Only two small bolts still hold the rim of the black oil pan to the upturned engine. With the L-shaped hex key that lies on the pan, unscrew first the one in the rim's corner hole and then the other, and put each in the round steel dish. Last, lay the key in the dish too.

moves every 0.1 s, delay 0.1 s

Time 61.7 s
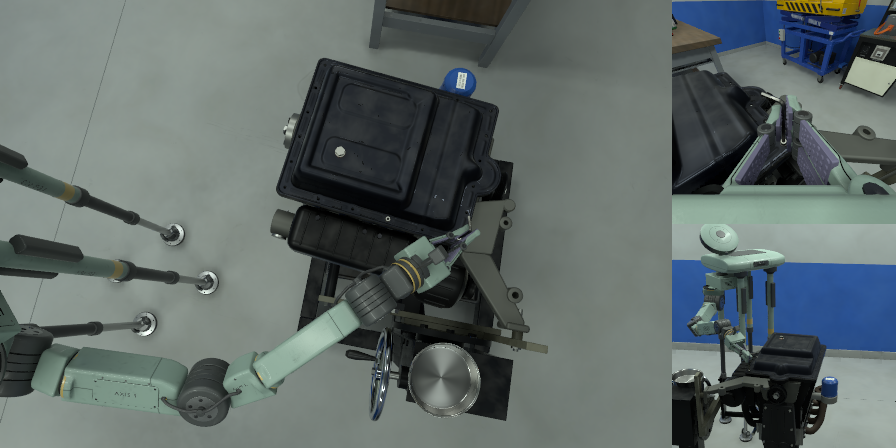C580 R561717284579534551554499416004e436722211

R500500500
hold
hold
hold
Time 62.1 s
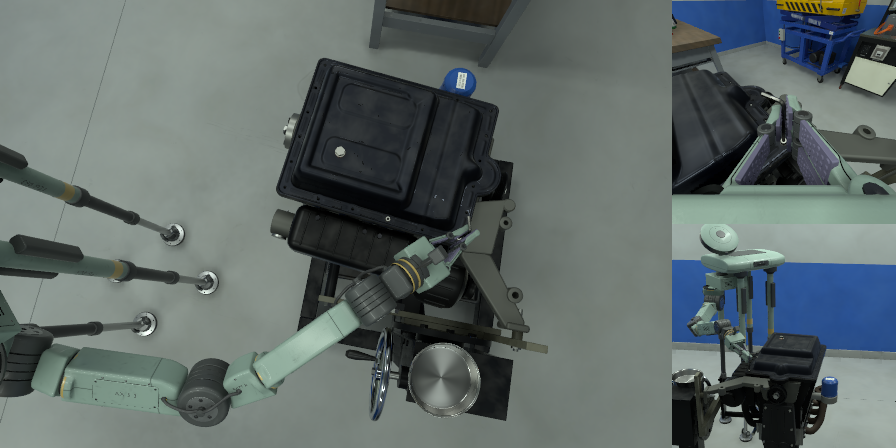C580 R561717284579534551554499416004e436721211

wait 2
R501501500501500500500
R501501499501499500500
R500502500
R500503500500498500500
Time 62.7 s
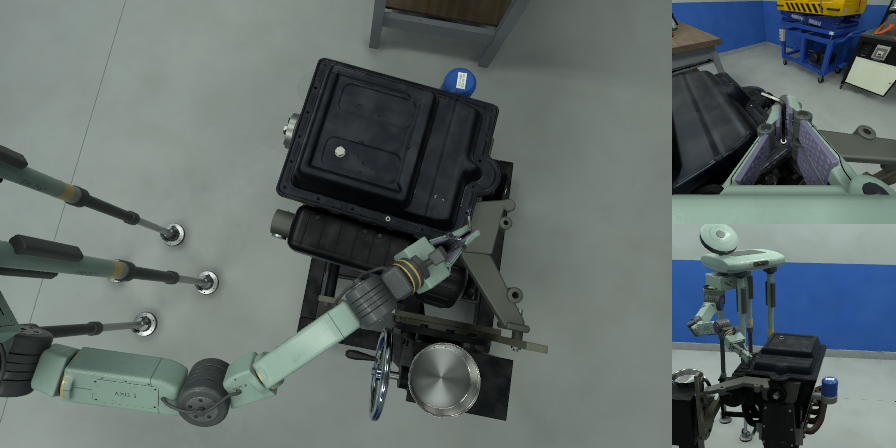C580 R561717284579534552555500416004e436722211

R501503500500498500500
R500501500500498500500
R500501500
R500501500500499500500
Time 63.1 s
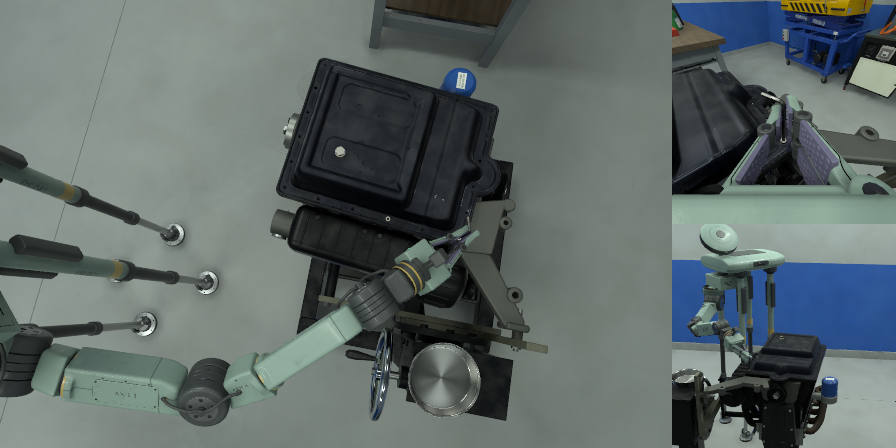C580 R561717284577534554557500418004e436722211

hold
hold
R501501500500495501500
R501500499500490501500
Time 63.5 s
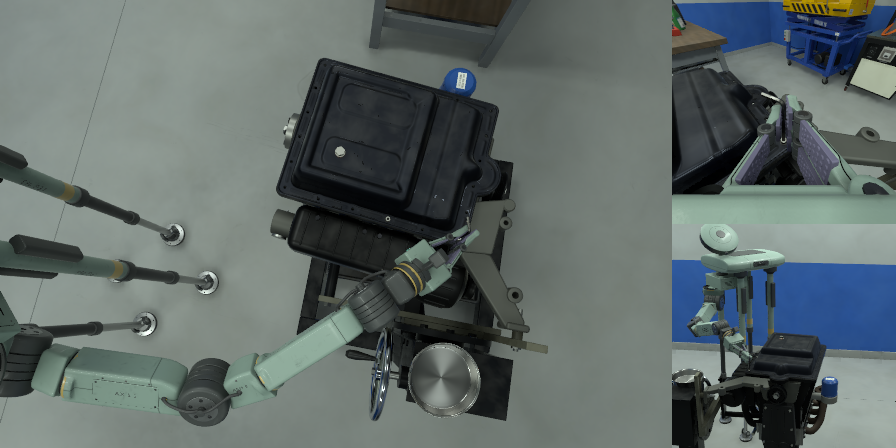C580 R561717284577534555558500419004e436722212

R501500499500487500500
R501500499499488500500
R501500500499491500500
R500499500
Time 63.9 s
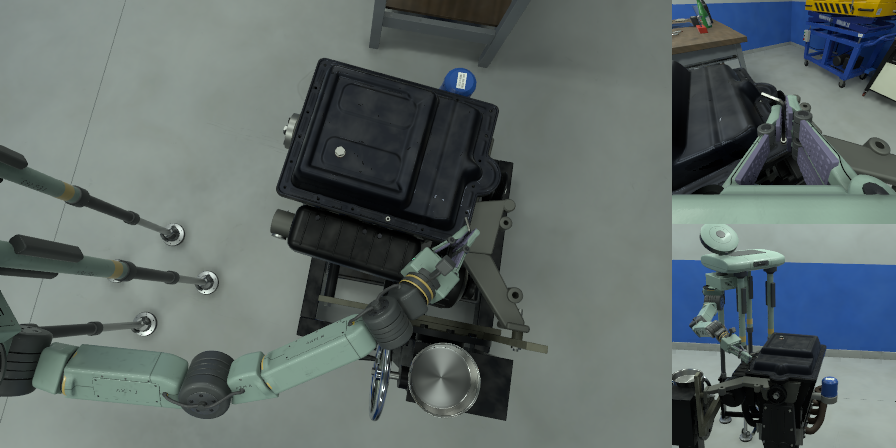C580 R561717284565534568572501430004e438719217

R500497500500499499500
R500494499500501500500
R500494500500510500500
R499495501499520500500e497509482
